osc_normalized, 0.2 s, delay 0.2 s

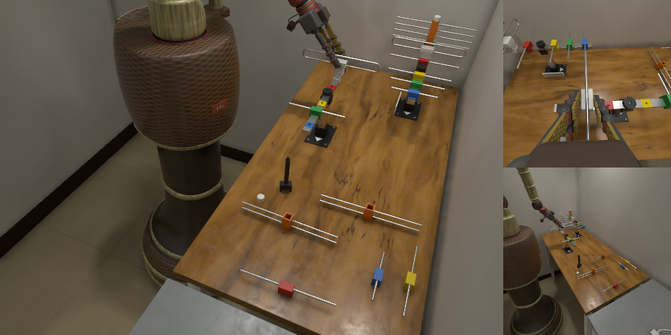R 347 381 227, 60 21 -77, 35 -94 1, 25. Base. Camera 1010 -637 851, -53 51 -68, 69 72 0

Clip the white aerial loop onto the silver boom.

[0.000, -0.006, 0.002, 0.000, 0.000, 0.000, 0.78, 0.000, 0.000, 0.000]
